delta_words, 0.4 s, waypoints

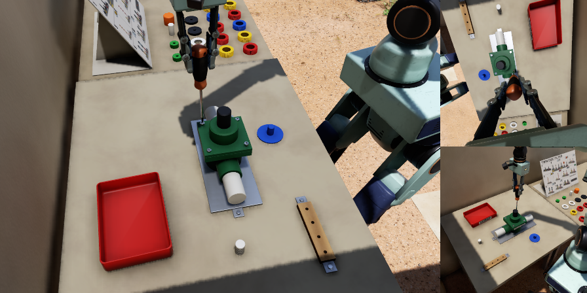R -39 439 640, 0 100 0, -95 0 -31, 32. Base. Camera 717, 0 74 67, 100 -1 0

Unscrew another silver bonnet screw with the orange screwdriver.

R left 1 up 1 away 1 cw 51 close 8 B500500500
